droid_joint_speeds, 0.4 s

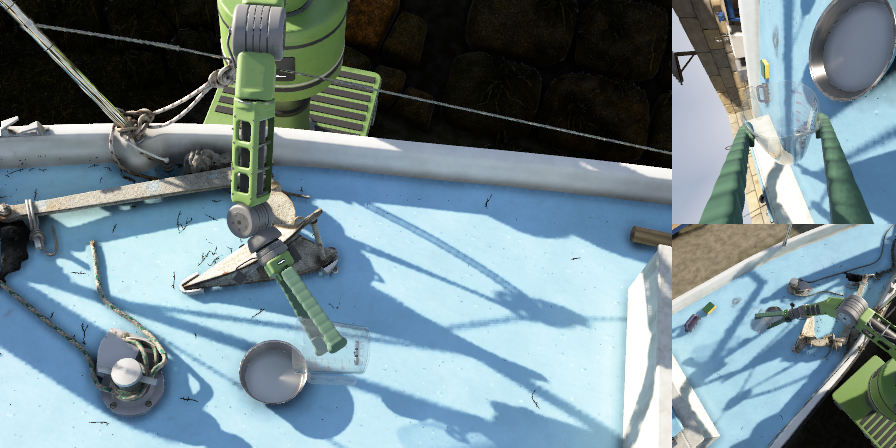R joints -9 72 70 119 42 -50, 931 334 138, 61 70 -38, -30 -24 -92, 122. Torso joints 112. Camera 1634 431 1747, -53 -8 -85, -22 97 5

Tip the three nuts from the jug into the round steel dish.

[0.00, 0.01, -0.01, 0.01, 0.00, 0.07, 0.29, 0.000]
